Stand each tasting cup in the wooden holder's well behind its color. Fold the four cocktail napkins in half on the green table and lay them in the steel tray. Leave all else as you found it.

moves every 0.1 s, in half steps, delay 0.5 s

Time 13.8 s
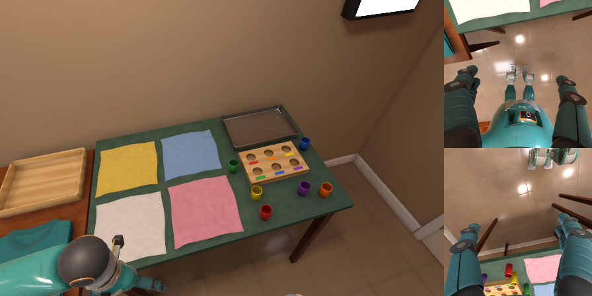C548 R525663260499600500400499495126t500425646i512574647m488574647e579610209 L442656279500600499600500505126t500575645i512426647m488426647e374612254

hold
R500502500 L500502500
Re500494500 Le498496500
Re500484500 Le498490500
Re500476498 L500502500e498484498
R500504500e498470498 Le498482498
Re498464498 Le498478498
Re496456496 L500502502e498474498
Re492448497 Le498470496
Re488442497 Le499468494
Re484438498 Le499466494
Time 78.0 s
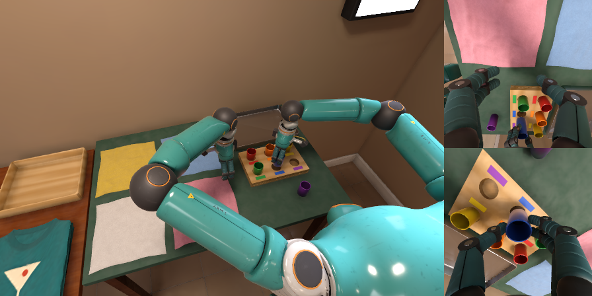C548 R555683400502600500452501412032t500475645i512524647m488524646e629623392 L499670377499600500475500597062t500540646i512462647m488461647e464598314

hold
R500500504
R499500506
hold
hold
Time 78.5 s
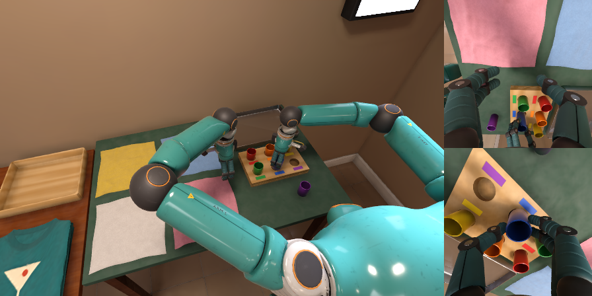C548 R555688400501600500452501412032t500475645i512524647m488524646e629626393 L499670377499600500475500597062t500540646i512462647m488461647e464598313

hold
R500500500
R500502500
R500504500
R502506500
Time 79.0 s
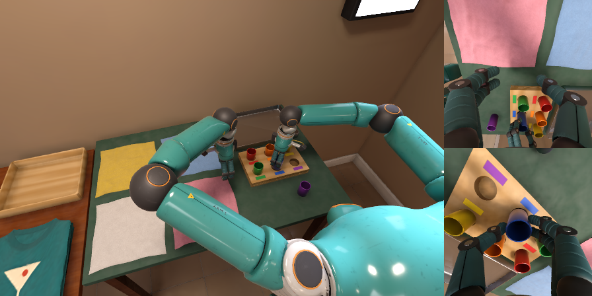C548 R555688401501600500452501412032t500475645i512524647m488524646e629626393 L499670377499600500475500597062t500540646i512462647m488461647e464598314

R500510500
R500512500
R500512500
R500512500
R500512500e500500500
R500510500e500498500 Le504492500
R500506500
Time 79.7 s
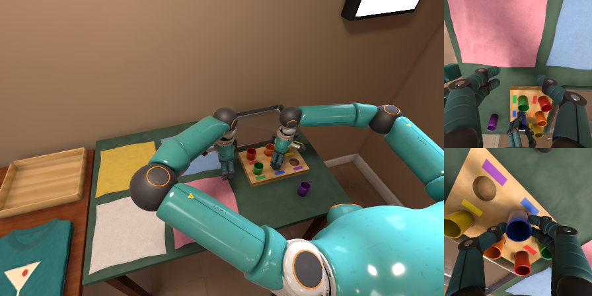C548 R555690401502600500452501412032t500475645i512524647m488524646e629626393 L499670377499600500475500597062t500540646i512462647m488461647e464598314

R500502500
hold
hold
Rt500505499i500496499m500497499
Rt500501500i500499500m500500501
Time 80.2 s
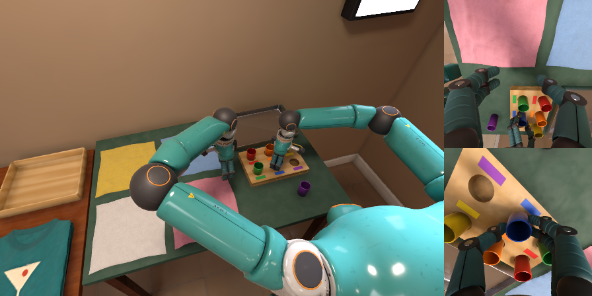C548 R555693401501600501452501412032t500475645i512524647m488524646e629627393 L499670377499600500475500597062t500540646i512462647m488461647e464597313

Rt500498500i500501500m500501500
Rt500497500i500503500m500503500
Rt500496500i500504500m500504500
Rt500493500i500509500m500508500
Rt500489500i500512500m500511500
hold
Rm500506500
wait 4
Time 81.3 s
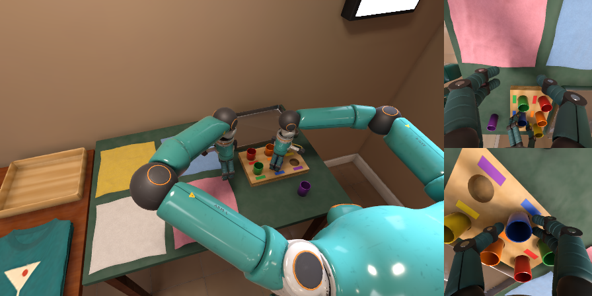C548 R555693401501600500452501412050t500466646i512533647m488533646e629628393 L499670377499600500475500597062t500540646i512462647m488461647e464597314

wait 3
R500496500
R500486500
R500472500
R500460500
R502454498
R504452496
R513460485
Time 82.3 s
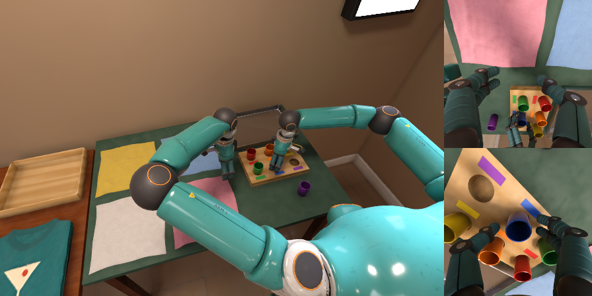C548 R555692401501600500452501412061t500460645i512539647m488539646e629627393 L499670377499600500475500597062t500540646i512462647m488461647e464597313

R529476467
R542488452498500500500
R549494443e547488506
R551500441e547488504
R551500441
